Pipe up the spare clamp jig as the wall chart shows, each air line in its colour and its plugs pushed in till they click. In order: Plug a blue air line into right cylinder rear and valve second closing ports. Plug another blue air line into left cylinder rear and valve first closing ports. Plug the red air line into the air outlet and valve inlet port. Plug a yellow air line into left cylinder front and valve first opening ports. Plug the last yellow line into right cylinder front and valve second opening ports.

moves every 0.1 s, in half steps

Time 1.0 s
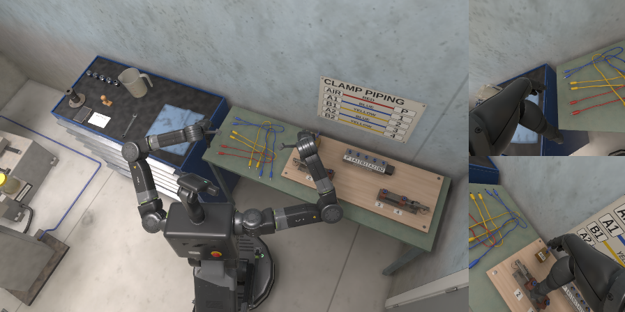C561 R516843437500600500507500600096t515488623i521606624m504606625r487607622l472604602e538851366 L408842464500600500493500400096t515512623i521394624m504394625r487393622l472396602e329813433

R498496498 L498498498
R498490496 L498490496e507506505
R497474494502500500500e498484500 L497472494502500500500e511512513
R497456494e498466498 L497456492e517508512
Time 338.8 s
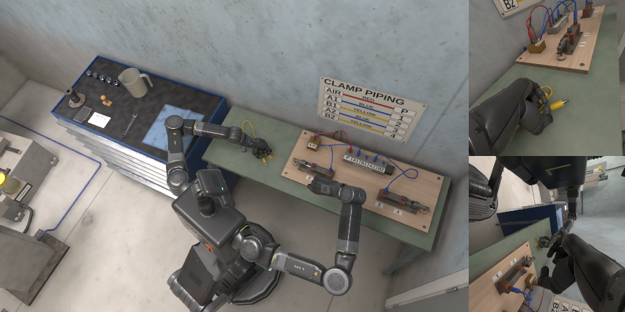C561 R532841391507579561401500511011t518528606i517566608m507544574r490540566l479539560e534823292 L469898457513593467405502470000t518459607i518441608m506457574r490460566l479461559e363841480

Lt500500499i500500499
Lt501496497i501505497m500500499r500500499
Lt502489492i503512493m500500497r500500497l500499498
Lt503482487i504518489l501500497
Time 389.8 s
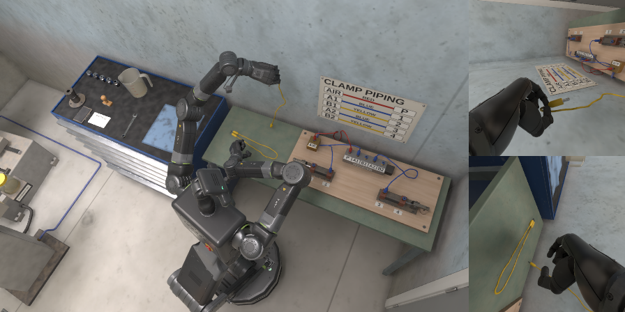C561 R450865454562562549438500578011t518528606i517566608m507544574r490540566l479539560e506808388 L493768483551564557425500567000t518461606i519448609m506455562r490457556l478458550e398788464

hold
hold
hold
hold
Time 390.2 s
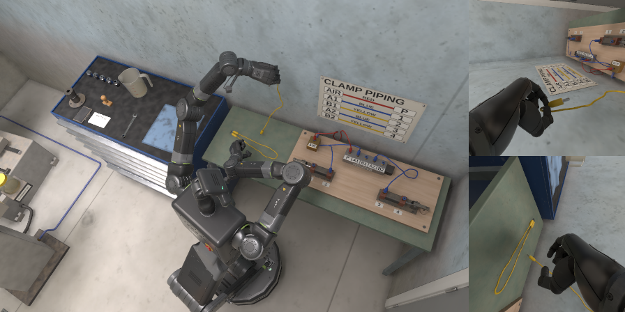C561 R450865454562562549438500578011t518528606i517566608m507544574r490540566l479539560e506808388 L493768483551564557425500567000t518461606i519448609m506455562r490457556l478458550e398788464

hold
hold
hold
hold
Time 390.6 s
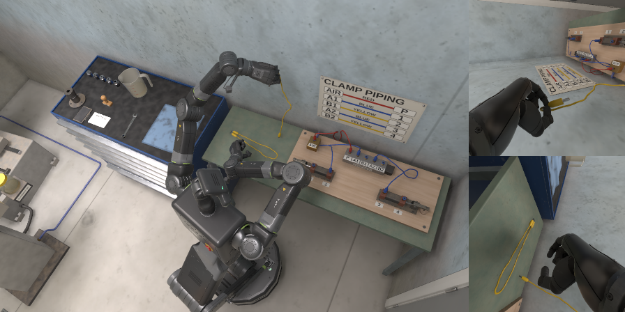C561 R450865454562562549438500578011t518528606i517566608m507544574r490540566l479539560e506808388 L493768483551564557425500567000t518461606i519448609m506455562r490457556l478458550e398788464

hold
hold
hold
hold
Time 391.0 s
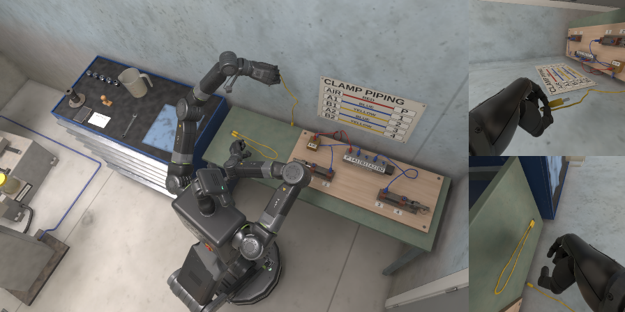C561 R450865454562562549438500578011t518528606i517566608m507544574r490540566l479539560e506808388 L493768483551564557425500567000t518461606i519448609m506455562r490457556l478458550e398788464

hold
hold
hold
hold
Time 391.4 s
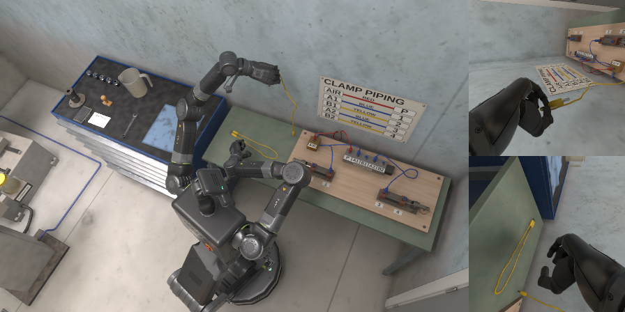C561 R450865454562562549438500578011t518528606i517566608m507544574r490540566l479539560e506808388 L493768483551564557425500567000t518461606i519448609m506455562r490457556l478458550e398788464

hold
hold
hold
hold
